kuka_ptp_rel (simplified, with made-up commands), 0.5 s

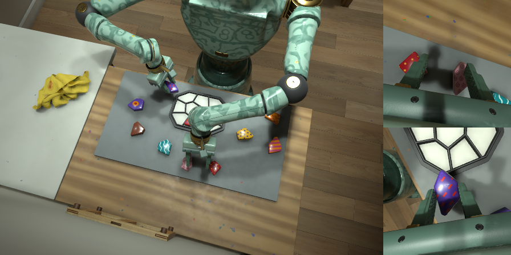R joints 79 58 -75 135 -128 93 -33, 383 -162 99, 6 29 -96, 98 -19 1, 37. L joints 99 9 -102 74 -146 84 58, 658 33 92, 54 7 -84, 13 -99 0, 60. Torso joints 262. Base. Camera 849 97 1097, -30 -12 -95, -28 96 -3

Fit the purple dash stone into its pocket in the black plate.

R: PTP_REL {A1 5.49, A2 -12.93, A3 -6.36, A4 -9.38, A5 6.73, A6 2.20, A7 -31.11}
R: GRIP(32.0)
